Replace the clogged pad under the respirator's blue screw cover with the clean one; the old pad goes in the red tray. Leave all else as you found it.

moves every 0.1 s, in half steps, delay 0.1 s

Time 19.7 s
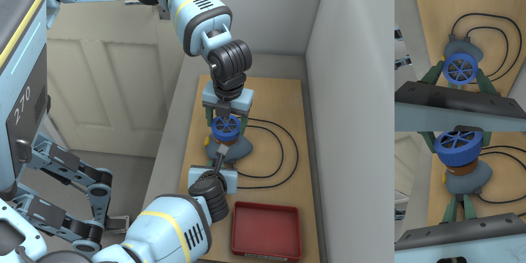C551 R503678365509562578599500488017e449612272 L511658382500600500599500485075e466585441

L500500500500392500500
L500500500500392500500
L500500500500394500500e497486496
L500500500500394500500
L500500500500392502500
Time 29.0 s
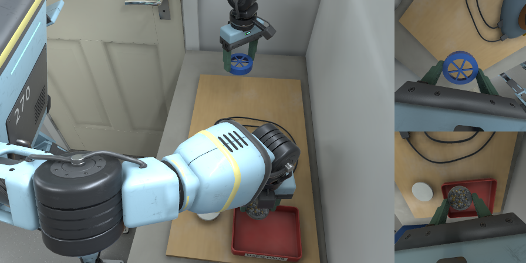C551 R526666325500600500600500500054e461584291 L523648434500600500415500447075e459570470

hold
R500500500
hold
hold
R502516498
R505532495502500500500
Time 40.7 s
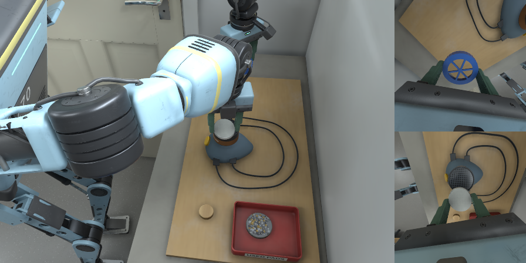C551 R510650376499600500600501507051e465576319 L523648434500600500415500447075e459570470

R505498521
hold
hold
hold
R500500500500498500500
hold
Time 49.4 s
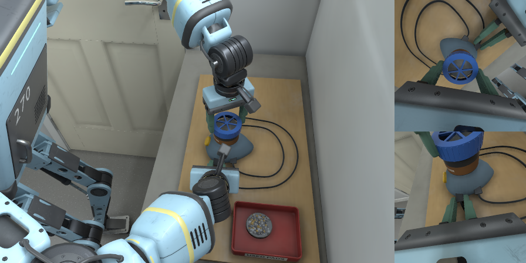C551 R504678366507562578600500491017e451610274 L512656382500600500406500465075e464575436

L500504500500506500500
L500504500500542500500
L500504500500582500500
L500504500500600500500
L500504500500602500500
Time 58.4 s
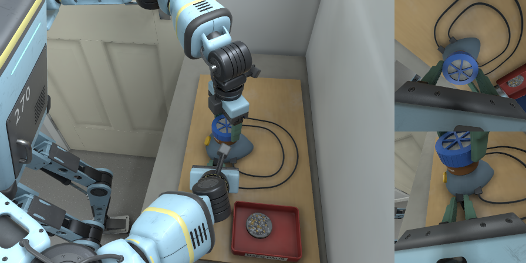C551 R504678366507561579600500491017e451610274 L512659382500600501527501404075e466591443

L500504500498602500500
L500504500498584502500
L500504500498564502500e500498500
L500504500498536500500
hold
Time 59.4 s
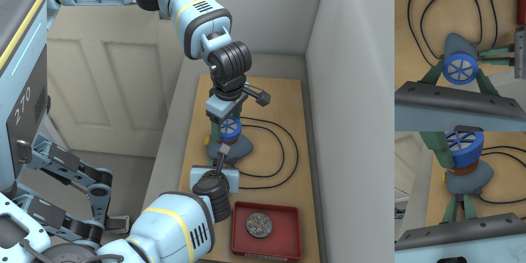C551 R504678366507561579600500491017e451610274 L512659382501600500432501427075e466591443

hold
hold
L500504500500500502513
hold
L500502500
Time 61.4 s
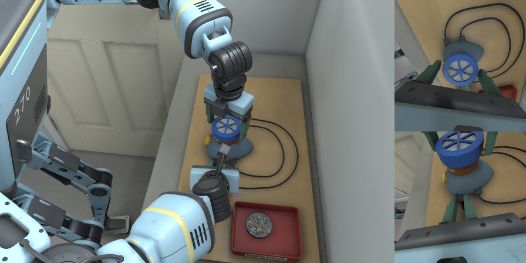C551 R504678366507561579600500491017e451610274 L512659382500600500583500444088e466589442

hold
L500500500500500500460
L500500500500500500460
L500500500500500500460
L500500500502500500490
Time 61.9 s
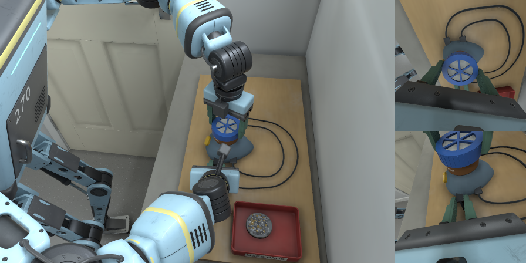C551 R504678366507561579600500491017e451610274 L512659382500600500583500445076e466589442

L500500500502506500490
L500500500500534500490
L500500500500558500500
L498500500500546500500
hold
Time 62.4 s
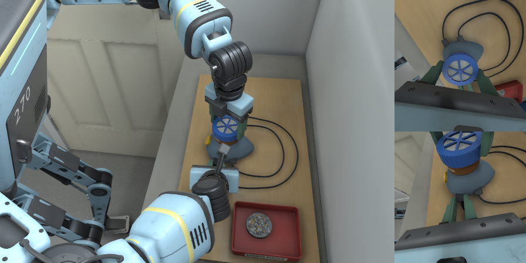C551 R503678366507561579600500490017e451610274 L512659382501600500567499425076e466590443

hold
hold
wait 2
L498502500500524502500
L498502500500542502500
L498502500500532502500
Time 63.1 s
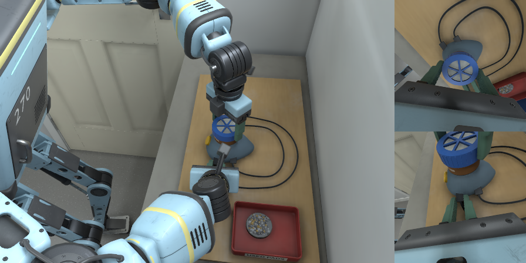C551 R503678366507561579600500491017e451610274 L512659382501600500554500416076e466590443

hold
hold
L498500500500514500500
L498502500500526500500
L498502500500520502500
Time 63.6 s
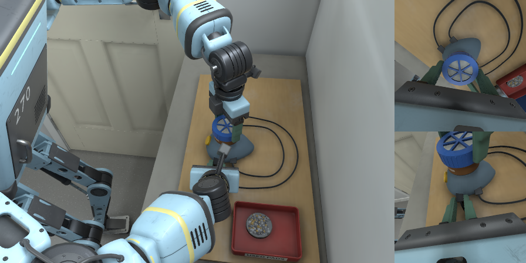C551 R503678366507561579600500491017e451610274 L512659382501600500541500409076e466591443

hold
hold
L496502501500534500500
L496502501500562500500
L498502500500546502500
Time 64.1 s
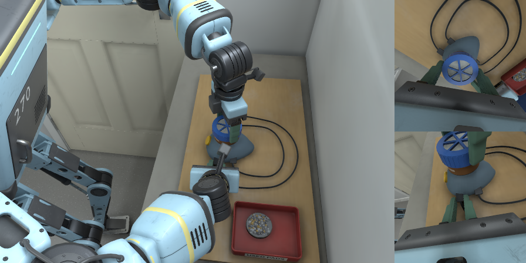C551 R503678366507561579600500491017e451610274 L512659382501600500527500404076e466591443

L498502500500520502500
hold
hold
L498502500500522502500
L498502500500540502500
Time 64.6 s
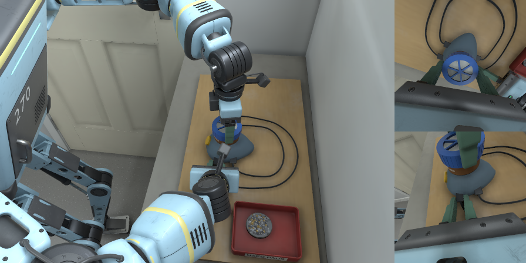C551 R503678366507561579600500491017e451610274 L512659382501600500504500400076e466592443

L498502500500532500500
hold
hold
hold
R504502497500498500527 L498502502500508502524
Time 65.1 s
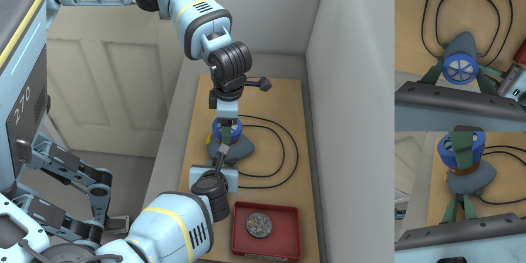C551 R503678366508561579599500490017e451610273 L512659382501600500489500401076e466592443

hold
hold
hold
hold
hold
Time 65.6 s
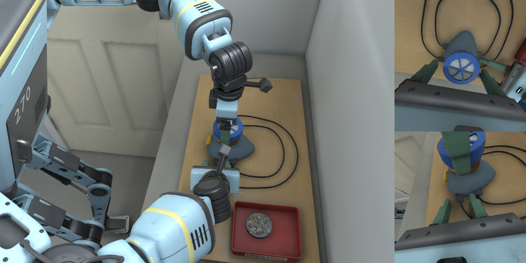C551 R504678366507561579600500491044e451611274 L512660382500600500486500401100e466592443

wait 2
R499492492 L500490500
R496480476 L500470500
R492462461 L500446500
R486444449e473458455 L500426498
R480432450 L498418498
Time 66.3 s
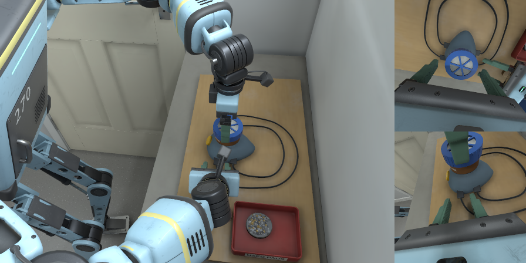C551 R503672360507561579600500491044e447605267 L512651382500600500486500401100e466586443

R475430457 L500418500e493448497
R477440467 L500430502e495458495
R482454476 L500448500
R490474487 L500472500
R497490494
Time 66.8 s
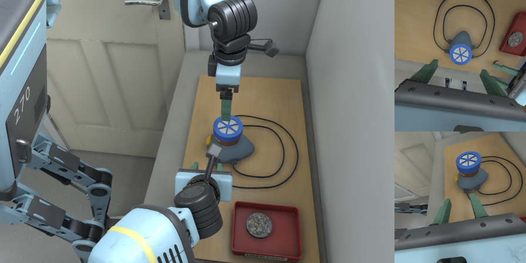C551 R497656350507561579600500490044e439596258 L512633382500600500486500401100e465577443

L500498500
hold
hold
hold
hold
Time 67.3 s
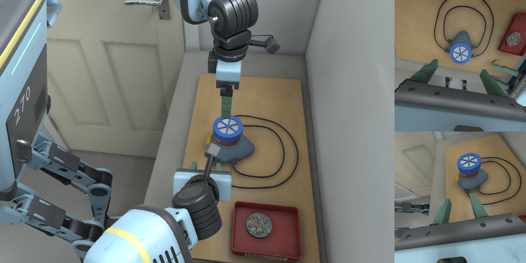C551 R497656350507561579600500491044e439596258 L512632382500600500486500401100e465577443

hold
hold
hold
hold
hold
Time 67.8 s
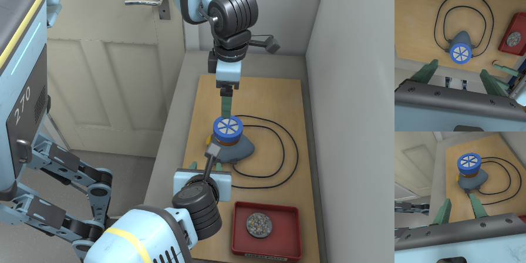C551 R497656350507561579600500491044e439596258 L512632382500600500486500401100e464577443

done
